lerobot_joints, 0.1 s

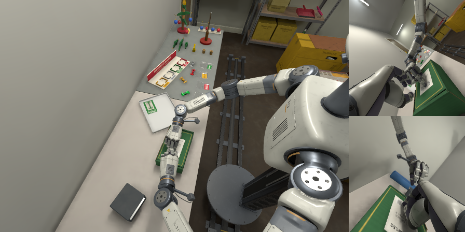R joints 48 15 -71 66 131 -49 -92, 501 120 83, -9 62 -78, -11 78 62, 0, tips 21 44 80, 17 49 125, 6 44 74, -10 40 66, -22 38 60. L joints 64 70 -97 103 -3 31 47, 493 191 149, 38 -50 -78, -7 83 -56, 20, tips 15 -29 124, 24 -64 125, 6 -65 126, -10 -40 66, -21 -39 59. Torso joints 740. Base. Camera 372 459 909, 21 -55 -81, -92 -39 2
{"right_j1.pos": 48.0, "right_j2.pos": 15.4, "right_j3.pos": -70.5, "right_j4.pos": 66.1, "right_j5.pos": 130.7, "right_j6.pos": -49.4, "right_j7.pos": -91.8, "right_grip.pos": 0, "right_thumb_x.pos": 21.2, "right_thumb_y.pos": 44.4, "right_thumb_z.pos": 80.1, "right_index_x.pos": 17.0, "right_index_y.pos": 48.9, "right_index_z.pos": 124.8, "right_middle_x.pos": 6.3, "right_middle_y.pos": 43.7, "right_middle_z.pos": 74.2, "right_ring_x.pos": -10.1, "right_ring_y.pos": 40.2, "right_ring_z.pos": 66.0, "right_little_x.pos": -22.1, "right_little_y.pos": 38.3, "right_little_z.pos": 59.5, "left_j1.pos": 64.5, "left_j2.pos": 69.6, "left_j3.pos": -96.7, "left_j4.pos": 102.9, "left_j5.pos": -2.8, "left_j6.pos": 30.5, "left_j7.pos": 46.8, "left_grip.pos": 21, "left_thumb_x.pos": 14.5, "left_thumb_y.pos": -29.3, "left_thumb_z.pos": 124.0, "left_index_x.pos": 24.0, "left_index_y.pos": -64.3, "left_index_z.pos": 125.1, "left_middle_x.pos": 5.8, "left_middle_y.pos": -64.7, "left_middle_z.pos": 125.5, "left_ring_x.pos": -9.6, "left_ring_y.pos": -40.4, "left_ring_z.pos": 65.9, "left_little_x.pos": -21.5, "left_little_y.pos": -39.4, "left_little_z.pos": 59.2, "t1.pos": 740.2, "forward.pos": 0.0, "left.pos": 0.0, "turn_left.pos": 0.0}

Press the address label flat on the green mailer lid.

{"right_j1.pos": 49.4, "right_j2.pos": 15.9, "right_j3.pos": -71.4, "right_j4.pos": 67.1, "right_j5.pos": 131.3, "right_j6.pos": -48.9, "right_j7.pos": -90.7, "right_grip.pos": 0, "right_thumb_x.pos": 21.1, "right_thumb_y.pos": 44.5, "right_thumb_z.pos": 80.4, "right_index_x.pos": 16.9, "right_index_y.pos": 47.7, "right_index_z.pos": 124.8, "right_middle_x.pos": 6.2, "right_middle_y.pos": 43.4, "right_middle_z.pos": 74.3, "right_ring_x.pos": -10.0, "right_ring_y.pos": 40.1, "right_ring_z.pos": 66.6, "right_little_x.pos": -22.1, "right_little_y.pos": 38.4, "right_little_z.pos": 59.4, "left_j1.pos": 64.5, "left_j2.pos": 69.6, "left_j3.pos": -96.7, "left_j4.pos": 102.9, "left_j5.pos": -2.9, "left_j6.pos": 30.6, "left_j7.pos": 47.0, "left_grip.pos": 21, "left_thumb_x.pos": 14.2, "left_thumb_y.pos": -29.5, "left_thumb_z.pos": 123.8, "left_index_x.pos": 24.0, "left_index_y.pos": -63.9, "left_index_z.pos": 125.2, "left_middle_x.pos": 5.8, "left_middle_y.pos": -65.0, "left_middle_z.pos": 125.7, "left_ring_x.pos": -9.6, "left_ring_y.pos": -40.4, "left_ring_z.pos": 65.7, "left_little_x.pos": -21.3, "left_little_y.pos": -39.3, "left_little_z.pos": 59.2, "t1.pos": 739.7, "forward.pos": 0.0, "left.pos": 0.0, "turn_left.pos": 0.0}
